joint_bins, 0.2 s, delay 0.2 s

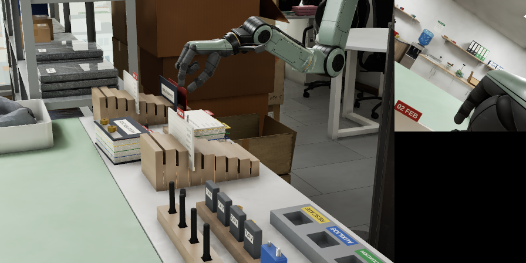R joints -48 11 107 -19 -51 24, 554 461 233, 42 34 -84, 76 38 53, 2, tips 20 40 148, 22 72 150, 8 52 90, -13 49 80. Torso joints 710. Base. Camera 286 1945 583, 15 -94 -31, -99 -16 -1

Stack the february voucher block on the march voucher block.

119 156 99 119 98 141 7 128 128 128 128 128 128 128 128 128 128 128 128 128 128 128 128
